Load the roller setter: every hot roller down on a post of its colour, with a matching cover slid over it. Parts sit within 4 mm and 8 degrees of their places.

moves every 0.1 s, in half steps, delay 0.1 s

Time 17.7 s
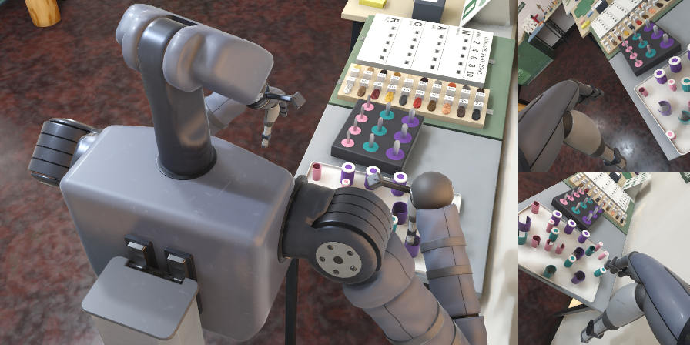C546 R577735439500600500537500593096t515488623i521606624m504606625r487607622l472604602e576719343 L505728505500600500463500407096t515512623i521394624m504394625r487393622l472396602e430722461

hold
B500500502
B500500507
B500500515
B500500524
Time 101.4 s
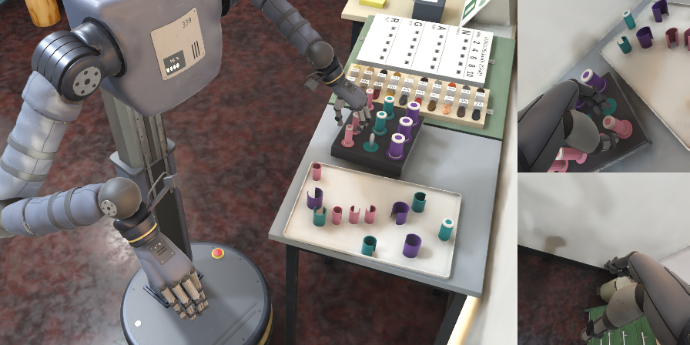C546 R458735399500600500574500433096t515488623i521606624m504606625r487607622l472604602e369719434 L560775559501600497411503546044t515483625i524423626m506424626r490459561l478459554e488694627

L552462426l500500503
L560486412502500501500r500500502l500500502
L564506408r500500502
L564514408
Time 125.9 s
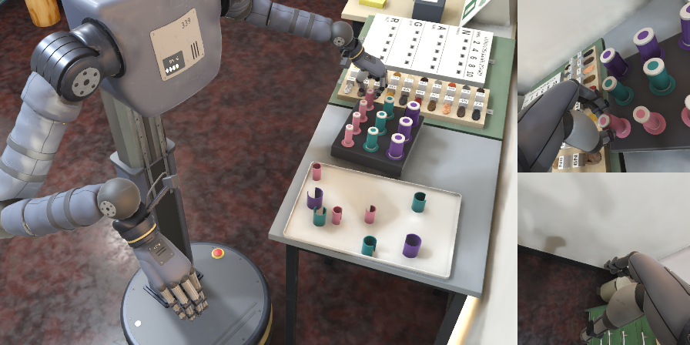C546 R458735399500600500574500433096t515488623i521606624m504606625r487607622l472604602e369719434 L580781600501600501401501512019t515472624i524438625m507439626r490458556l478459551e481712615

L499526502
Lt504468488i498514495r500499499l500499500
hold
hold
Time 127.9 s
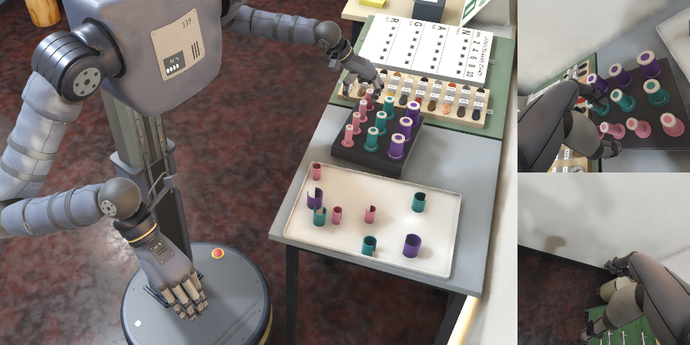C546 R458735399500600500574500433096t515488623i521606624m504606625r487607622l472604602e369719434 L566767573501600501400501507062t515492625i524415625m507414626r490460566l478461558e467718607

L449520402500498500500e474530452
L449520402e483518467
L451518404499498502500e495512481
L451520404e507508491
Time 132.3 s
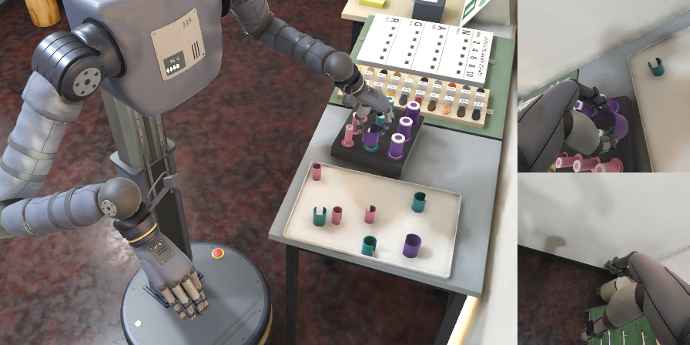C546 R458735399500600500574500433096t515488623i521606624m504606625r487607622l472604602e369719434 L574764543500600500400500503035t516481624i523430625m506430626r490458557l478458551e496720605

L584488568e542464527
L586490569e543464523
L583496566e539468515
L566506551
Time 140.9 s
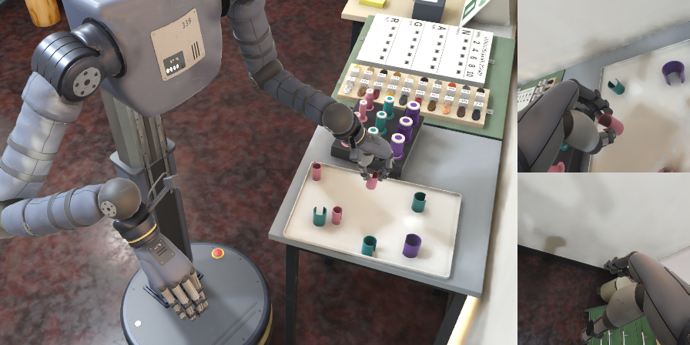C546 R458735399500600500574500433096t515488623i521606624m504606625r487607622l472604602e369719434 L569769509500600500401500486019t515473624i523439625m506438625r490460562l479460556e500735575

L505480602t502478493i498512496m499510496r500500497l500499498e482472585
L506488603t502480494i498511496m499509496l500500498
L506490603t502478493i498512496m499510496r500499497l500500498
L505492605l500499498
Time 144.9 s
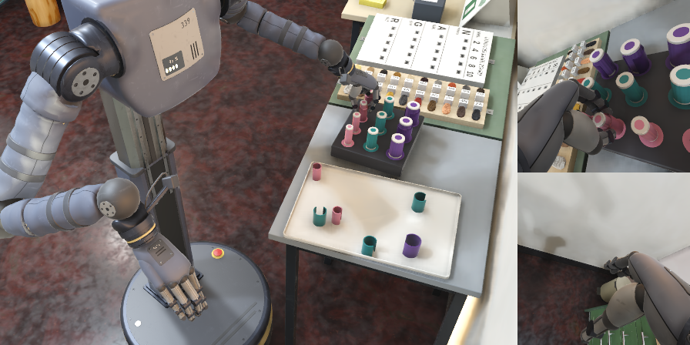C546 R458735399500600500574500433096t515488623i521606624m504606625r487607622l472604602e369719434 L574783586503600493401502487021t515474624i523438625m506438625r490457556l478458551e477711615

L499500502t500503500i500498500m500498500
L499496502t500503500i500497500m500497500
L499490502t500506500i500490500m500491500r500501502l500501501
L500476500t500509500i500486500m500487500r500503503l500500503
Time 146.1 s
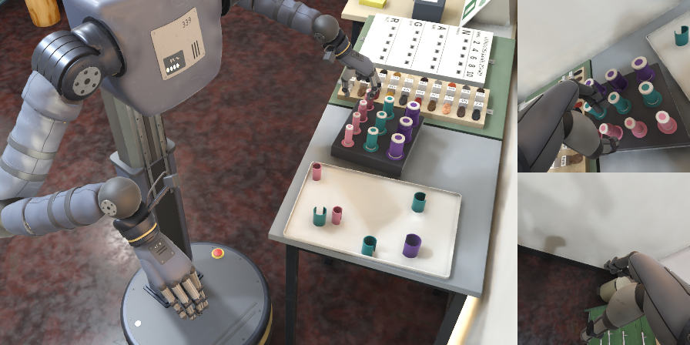C546 R458735399500600500574500433096t515488623i521606624m504606625r487607622l472604602e369719434 L564763574501600495403502523047t515485624i523422625m506422625r490460564l479461559e472700622

L451518432500538500500r500500502e483516487
L453524433503538500500e500502497
L452528435503538500500e511494506
L452530435501538498500e518496506
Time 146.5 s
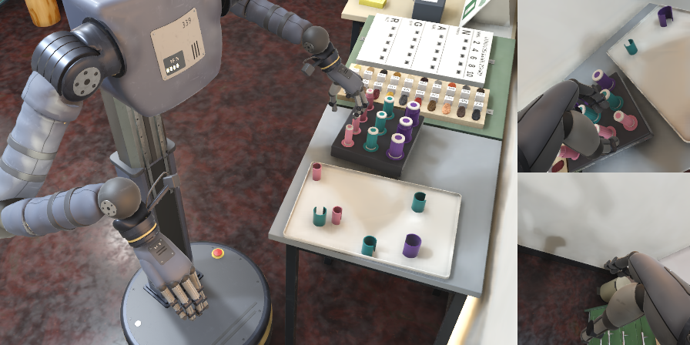C546 R458735399500600500574500433096t515488623i521606624m504606625r487607622l472604602e369719434 L555767562500600497411501546047t515485624i523422625m506422625r490460566l479461559e470702621

L452532435500538500500e524498506
L453530436502538501500e530502503
L453532436503538500500
L452534438503538500500
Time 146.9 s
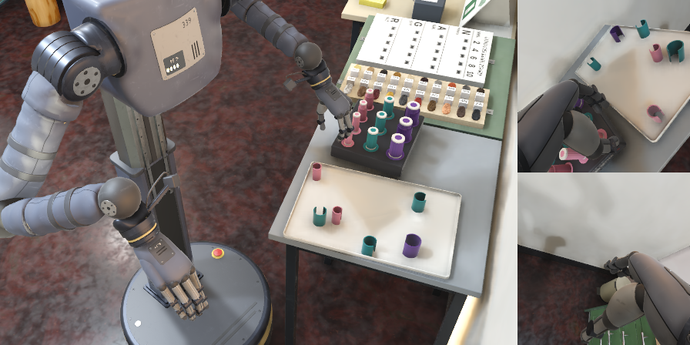C546 R458735399500600500574500433096t515488623i521606624m504606625r487607622l472604602e369719434 L543775546500600499430501572047t515485624i523422625m506422625r490460566l479461559e476703621

L455536440500538500500
L467536454500534500500
L479532471502528501500
L491518485500516500500
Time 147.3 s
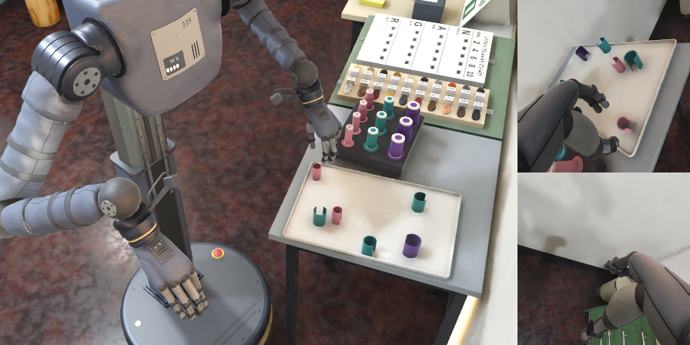C546 R458735399500600500574500433096t515488623i521606624m504606625r487607622l472604602e369719434 L536781536500600500449500586047t515485624i523422625m506422625r490460566l479461559e483705620

hold
hold
hold
hold
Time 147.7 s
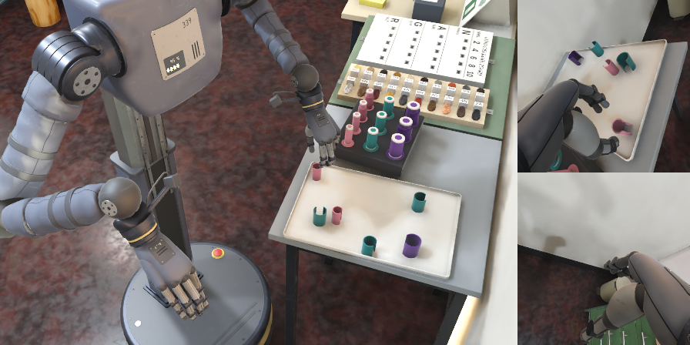C546 R458735399500600500574500433096t515488623i521606624m504606625r487607622l472604602e369719434 L535783535500600500453500588047t515485624i523422625m506422625r490460566l479461559e487705620

L500526500t500496500i500504500m500504500
L500552500t500495500i500505500m500505500
L500556500i500505500m500505500
L500542500t500496500i500505500m500505500
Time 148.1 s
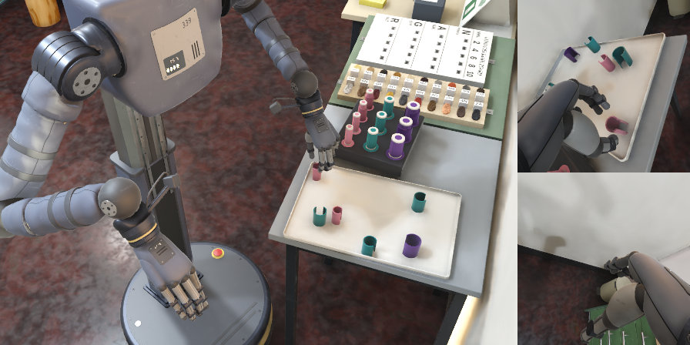C546 R458735399500600500574500433096t515488623i521606624m504606625r487607622l472604602e369719434 L535791535500600500453500588039t515481624i523427625m506427625r490460566l479461559e487708618

L500522500t500496500i500505500m500505500
L499508502i500505500m500505500
Lt500496500i500505500m500505500
Lt500496500i500505500m500505500
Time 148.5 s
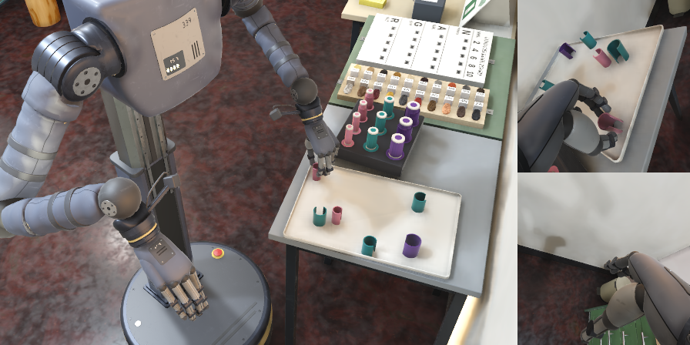C546 R458735399500600500574500433096t515488623i521606624m504606625r487607622l472604602e369719434 L535794536500600500453500588030t515477624i523432625m506433626r490460566l479461559e488709617

Lt500496500i500505500m500505500
L500496500t500496500i500505500m500505500
L500480500t500499500i500501500m500501500
L500460500t501488497i499505498m500505497r500499499l500500499
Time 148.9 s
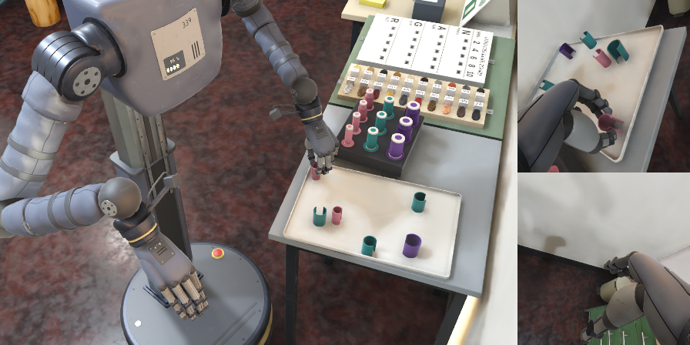C546 R458735399500600500574500433096t515488623i521606624m504606625r487607622l472604602e369719434 L535793535500600500453500588023t515475625i524437626m506437626r490460566l479461559e487709618

L505434504500494500500t502476493i499510496m500510495r500500497l501500497
L510414510500486500500t503469488i498515494m500514493
L520408526500482500500t503471489r500500497l501499497
L534414544502480501500t503470489i497516495m499515494r500500497l501499497e485458529
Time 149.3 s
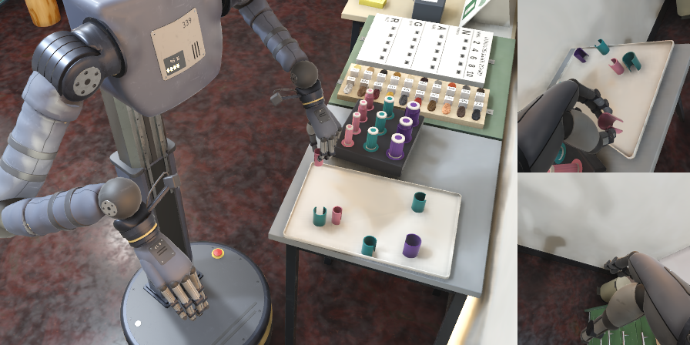C546 R458735399500600500574500433096t515488623i521606624m504606625r487607622l472604602e369719434 L537778537500600499447500585019t515472624i524437625m507438625r490460563l479461557e485705621

L551430562502480501500t503471489r500500497
L562450573500478500500i497516494r500500497l500500498
L569468581500478500500e486474512
L571480585501478498500r500499497l500500498e469508494
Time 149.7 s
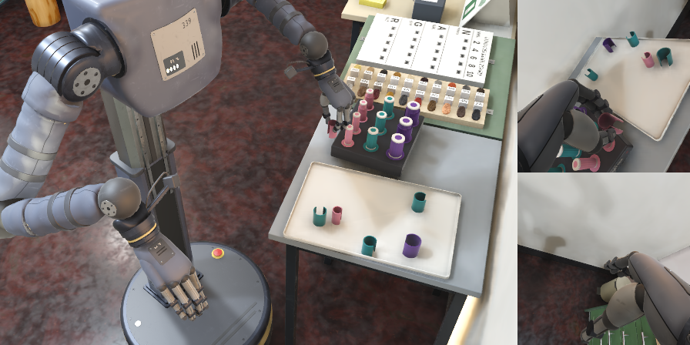C546 R458735399500600500574500433096t515488623i521606624m504606625r487607622l472604602e369719434 L548764551500600500434500575019t515472624i524438625m506439625r490460560l479460554e484694627

L571488585501478498500e466532482
L566494581500478500500e475544473
L553504566500482500500r499499499l500499499e483548469
L537514547500486500500e489544471
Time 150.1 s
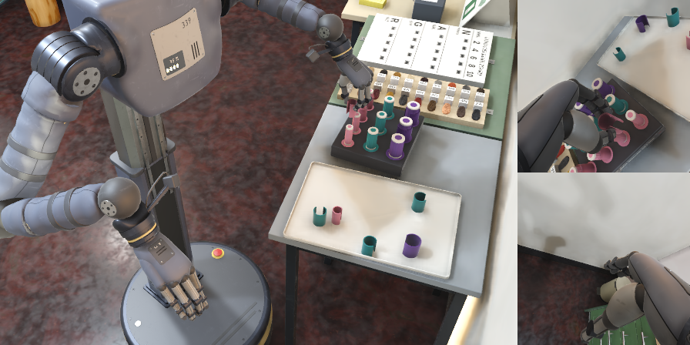C546 R458735399500600500574500433096t515488623i521606624m504606625r487607622l472604602e369719434 L563762569500600499423500564019t515472624i524438625m506439625r490459557l479460552e478699624

L520512523503492500500e495528481
L507504508503496500500r500499499l500499499
hold
hold
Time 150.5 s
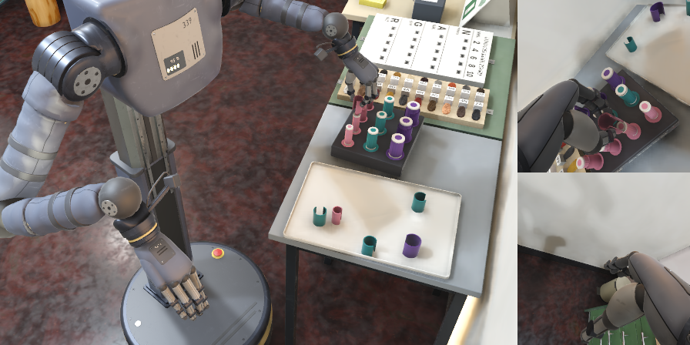C546 R458735399500600500574500433096t515488623i521606624m504606625r487607622l472604602e369719434 L566764573500600500420500559019t515472624i524438625m506439625r490458556l478458551e476705620

L498506499498500499500
L501514498
L501518498
L500518500
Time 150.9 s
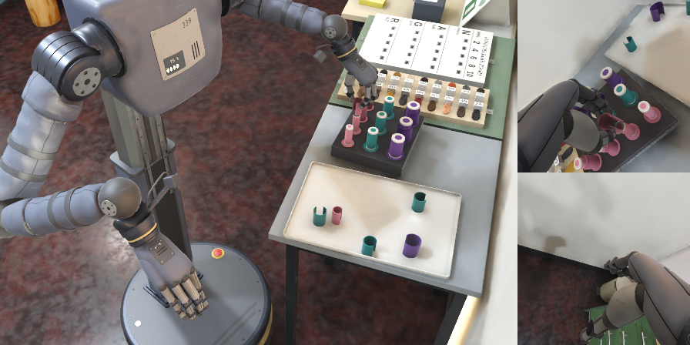C546 R458735399500600500574500433096t515488623i521606624m504606625r487607622l472604602e369719434 L566767573500600500420500559019t515472624i524438625m506439625r490458556l478458551e476706619

L500522500
L500526500
L499536502
L498544503499500502500
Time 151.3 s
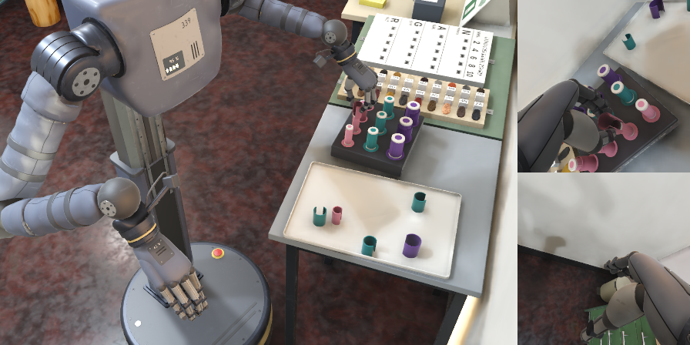C546 R458735399500600500574500433096t515488623i521606624m504606625r487607622l472604602e369719434 L567770573501600499420501559019t515472624i524438625m506439625r490458556l478458551e477707619

L499548502
L499548502
L499548502
L497546500
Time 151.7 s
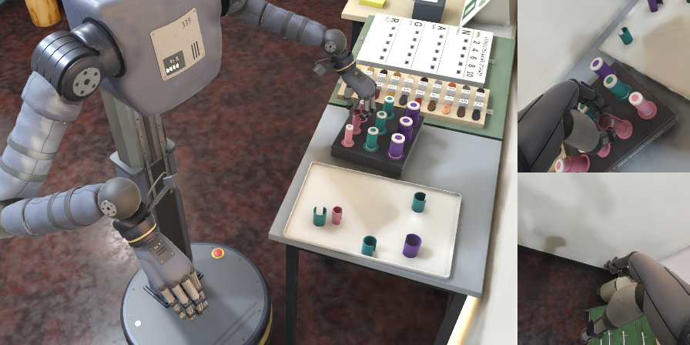C546 R458735399500600500574500433096t515488623i521606624m504606625r487607622l472604602e369719434 L567779573501600499420501560019t515472624i523438625m506439625r490458556l478458551e477710617

L497542500
L497536500
L497526500
hold
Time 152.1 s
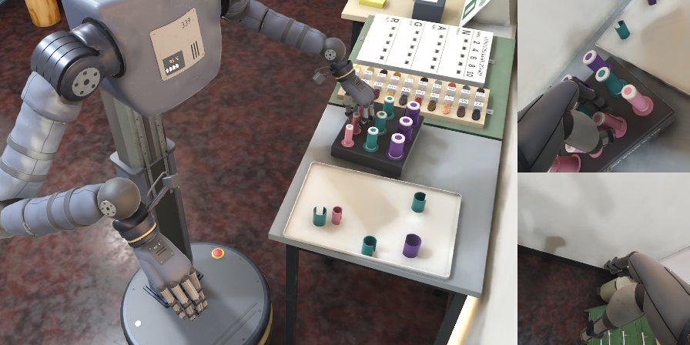C546 R458735399500600500574500433096t515488623i521606624m504606625r487607622l472604602e369719434 L567784573501600499420502559019t514473624i523438625m506439625r490458556l478458551e478711615

hold
hold
L498508503500502503500t502484496i499507498m500507497
L496502502500504503500t500499500i500500501m500501500
L499500502t500502500i500499500m500499500
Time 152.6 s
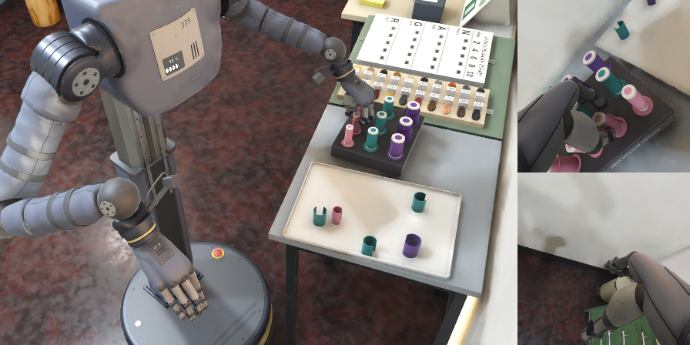C546 R458735399500600500574500433096t515488623i521606624m504606625r487607622l472604602e369719434 L567783573501600499420501560020t515473624i524438625m506439625r490458556l478458551e478711616

L499500502t500503500i500498500m500498500
L497496500t500503499i500497499m500496499
L497490500t500506500i500492500m500490500r500501502l500501501
L500472500t500513500i500484500m500480500r500503503l501502505
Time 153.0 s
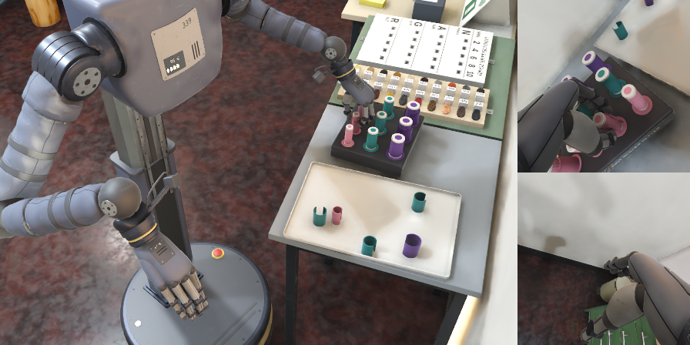C546 R458735399500600500574500433096t515488623i521606624m504606625r487607622l472604602e369719434 L566783573500600499421500561027t514477624i524435625m506435625r490458556l478458551e478710616

L501454498500502500500t500515500i500482500m500480500r500501506l500501504
L503432487500506500500i500487500m500488500r500501504l501502504
L508422471500510500500t501505500r500500503l500501504
L516450437500514500500r500500502l501501504
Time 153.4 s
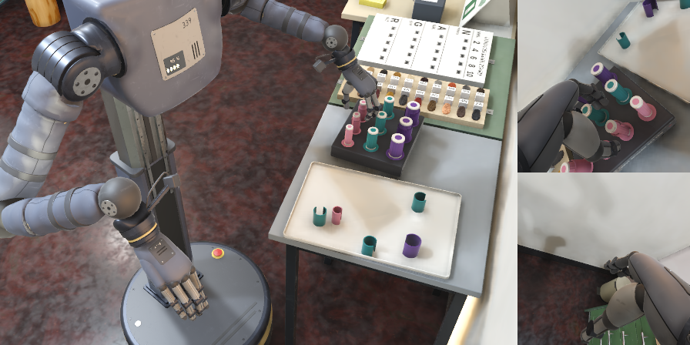C546 R458735399500600500574500433096t515488623i521606624m504606625r487607622l472604602e369719434 L567769570500600499423501564062t515492624i524415625m506414625r490460562l479461557e479706620

L522488406500516500500r500500502
L527510390500516500500r500500502e567544463
L527516390500516500500r500500502e568546454
L526518391500516500500r500500502e569542450
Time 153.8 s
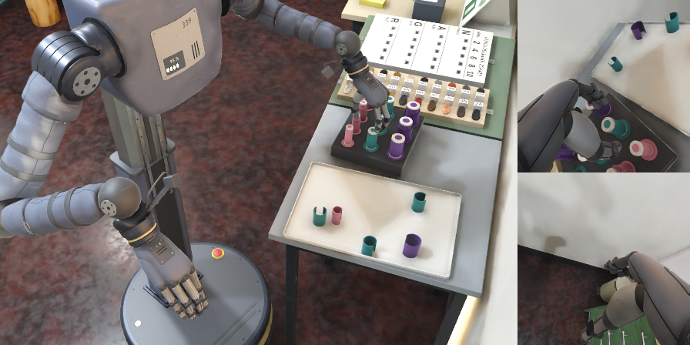C546 R458735399500600500574500433096t515488623i521606624m504606625r487607622l472604602e369719434 L572769548500600499431500573063t515492624i524415625m506414625r490460565l479461559e493713613

L525518393500516500500e568540444
L525518393500518500500
L526518391500518500500
L526518391498516499500
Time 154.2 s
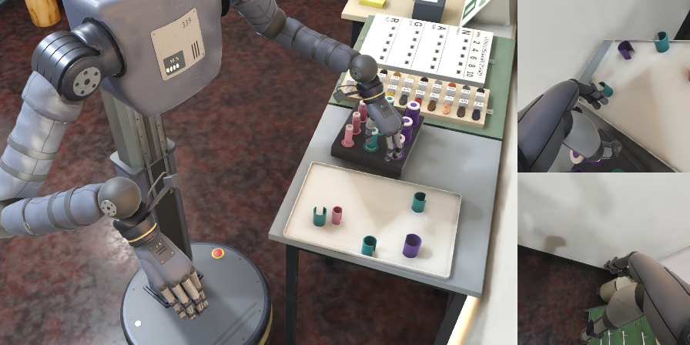C546 R458735399500600500574500433096t515488623i521606624m504606625r487607622l472604602e369719434 L577773528499600500440500580063t515492624i524415625m506414625r490460566l479461559e504719604

L524518390498516499500
L524518390500516500500
L524518390500516500500
L526518391498518499500
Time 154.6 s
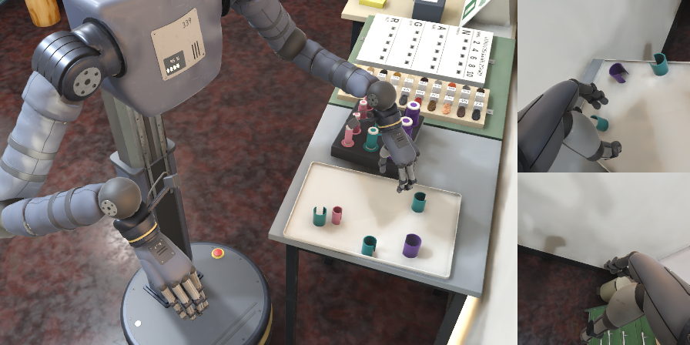C546 R458735399500600500574500433096t515488623i521606624m504606625r487607622l472604602e369719434 L583777501499600500452499588063t515492624i524415625m506414625r490460566l479461559e520726581

L526518391500518497500e538510398
L526518391500516497500
L523518394498516499500
L519514413500514500500
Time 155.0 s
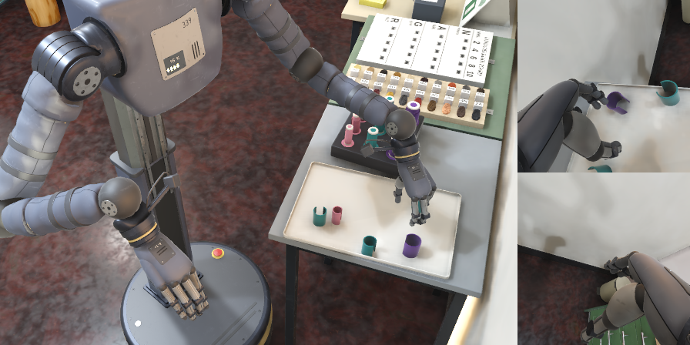C546 R458735399500600500574500433096t515488623i521606624m504606625r487607622l472604602e369719434 L588781480500600500462500592063t515492624i524415625m506414625r490460566l479461559e527727564

L513510437500510500500
L507504468498506499500
L502500491
hold
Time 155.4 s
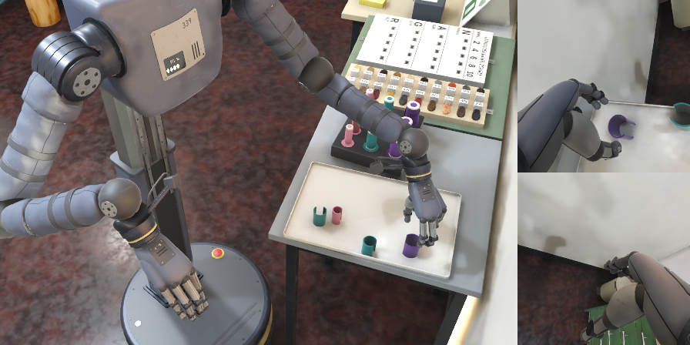C546 R458735399500600500574500433096t515488623i521606624m504606625r487607622l472604602e369719434 L590783469500600500469500595063t515492624i524415625m506414625r490460566l479461559e532725550

hold
hold
hold
L500526500t500494500i500505500m500505500
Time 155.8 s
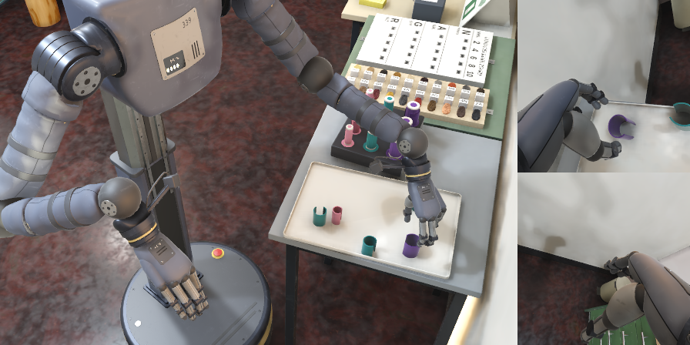C546 R458735399500600500574500433096t515488623i521606624m504606625r487607622l472604602e369719434 L590783469500600500468500595063t515492624i524415625m506414625r490460566l479461559e532725550

L500552500
L500556500t500495500i500505500m500505500
L503542500t500496500i500505500m500505500
L500524500t499496500i500505500m500505500
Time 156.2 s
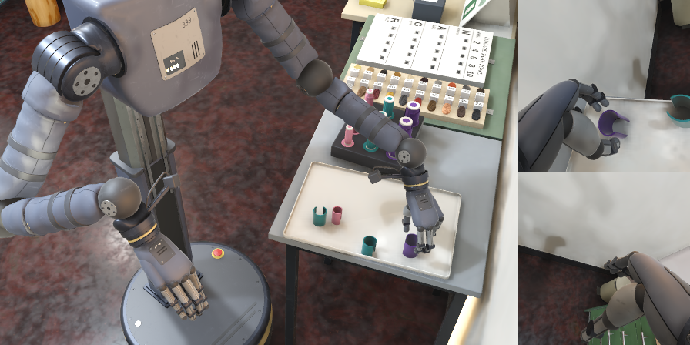C546 R458735399500600500574500433096t515488623i521606624m504606625r487607622l472604602e369719434 L590792469500600500468500595052t516487624i524420625m506420625r490460566l479461559e531725547

Lt499496500i500505500m500505500
Lt500496500i500505500m500505500
Lt500496500i500505500m500505500
Lt500496500i500505500m500505500
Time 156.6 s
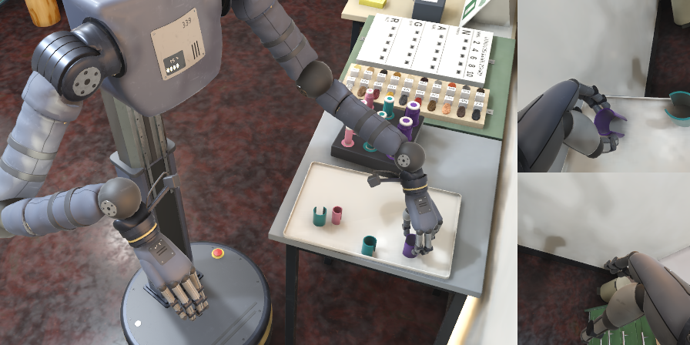C546 R458735399500600500574500433096t515488623i521606624m504606625r487607622l472604602e369719434 L590794469500600500468500595040t515482624i524427625m506427625r490460566l479461559e531725546

Lt500501500i500502500m500502500
Lt501489498i499505499m500504498r500499499l500499499
L500496500t502476495i499510498m500509497r500500497l500500498
L500482500t503468491i498514496m500513495l501500497
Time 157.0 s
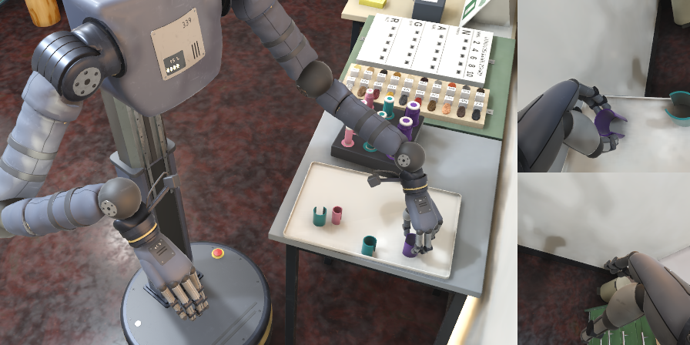C546 R458735399500600500574500433096t515488623i521606624m504606625r487607622l472604602e369719434 L590794469500600500468500595037t515481624i524429625m506429625r490460565l479461559e531725546

L500462503i498515496m500514495r500500497l501500497
L501442521500496500500t503469491i498517496m500516495r500500497
L500432546500492500500r500500497l500500498
L501442574500490500500r500500497l500500498
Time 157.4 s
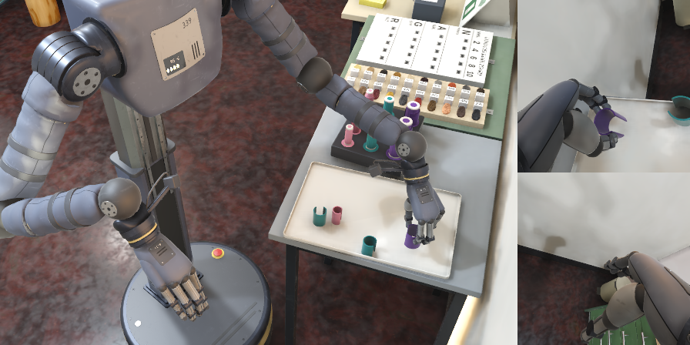C546 R458735399500600500574500433096t515488623i521606624m504606625r487607622l472604602e369719434 L591785472500600500466500594035t515479624i524429625m506429625r490460561l479461555e531725550

L501458594499488502500
L502468602499488502500t503468490r500499497l500499498
L503470604502488501500
L503472604502488501500
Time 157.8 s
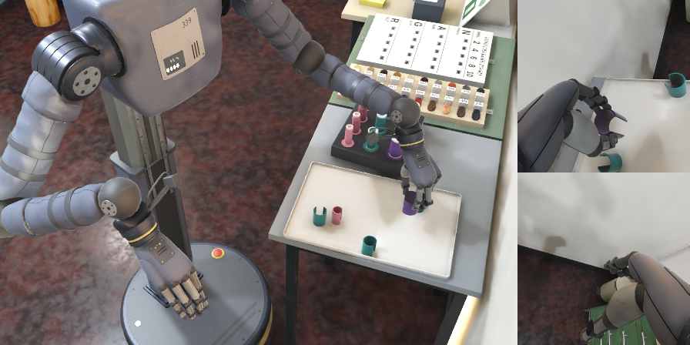C546 R458735399500600500574500433096t515488623i521606624m504606625r487607622l472604602e369719434 L591775494500600500457500590035t515479624i524430626m506429625r490459558l479460553e528724574

L502472605500488500500r499499499l500499499e476484583
L501472604500488500500
L501472604502488501500
L502470605502488501500r500499499l500499499
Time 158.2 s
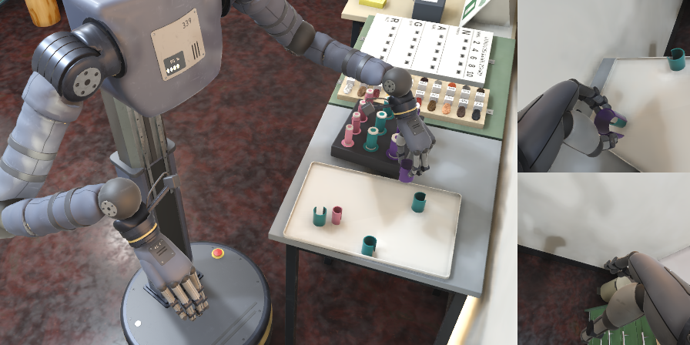C546 R458735399500600500574500433096t515488623i521606624m504606625r487607622l472604602e369719434 L591769514501600500450500587035t515479624i524430626m506429625r490459557l478459552e524722588

L502472605500488500500
L503472604500488500500
L501476600500488503500e465472552
L502494580502488501500
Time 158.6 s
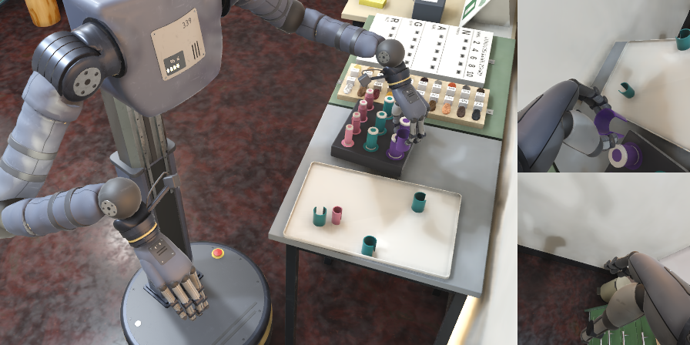C546 R458735399500600500574500433096t515488623i521606624m504606625r487607622l472604602e369719434 L592763537501600500442500582035t515479624i524430626m506429625r490458556l478458551e517714604

L500512553500490500500
L500512526
hold
hold
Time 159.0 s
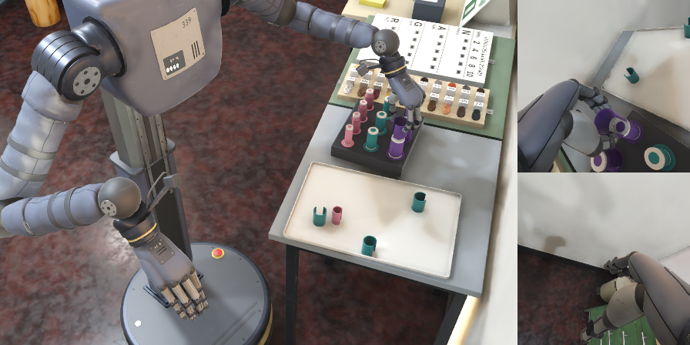C546 R458735399500600500574500433096t515488623i521606624m504606625r487607622l472604602e369719434 L592764547500600499438501578035t515479624i524430626m506429625r490458556l478458551e512712609

L500502500t505468490i497516495r500499500
L500502500
L500508500500500503500
L501514498499500504500
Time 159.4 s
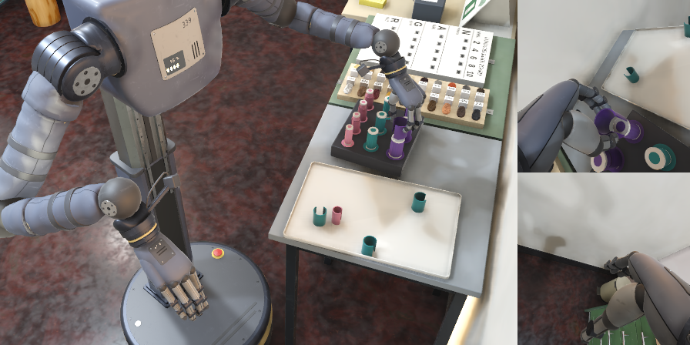C546 R458735399500600500574500433096t515488623i521606624m504606625r487607622l472604602e369719434 L592765547499600500438500578035t516480624i524430625m506430625r490457556l478458551e512712608

L501516498
L500518500
L500522500
L500528500
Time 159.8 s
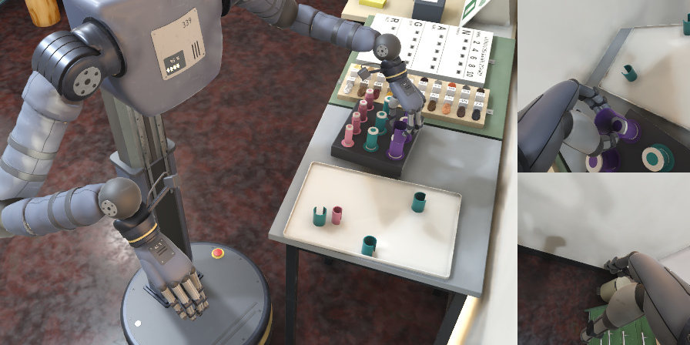C546 R458735399500600500574500433096t515488623i521606624m504606625r487607622l472604602e369719434 L592768547498600499438499578035t516480624i524430625m506430625r490457556l478458551e512713607

L499536502
L499544502t502468490
L499550502
L499550502
